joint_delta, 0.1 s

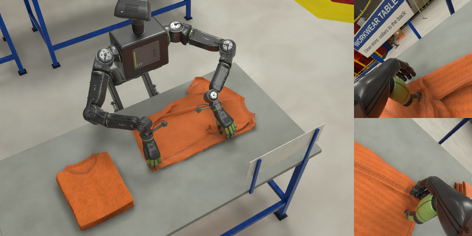R joints 59 37 -57 88 47 -84 46, 566 -214 24, -20 2 -98, 97 -10 -21, 41, tips 15 19 124, 21 74 125, 4 74 125, -13 76 122, -28 78 109. L joints 87 38 -109 93 -152 54 -90, 627 183 28, 27 2 -96, -96 -8 -27, 43, tips 15 -18 124, 21 -76 125, 4 -76 125, -13 -76 122, -28 -78 109. Torso joints 353. Base. Camera 1631 -672 1721, -56 31 -77, 50 87 -1

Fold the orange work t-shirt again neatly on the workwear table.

R508488500473501507486501t500500500i500501500m500500500r500500500l500500500 L499492501477507487491499t501500500i500500500m500500500r500499500l500500500 B500500500
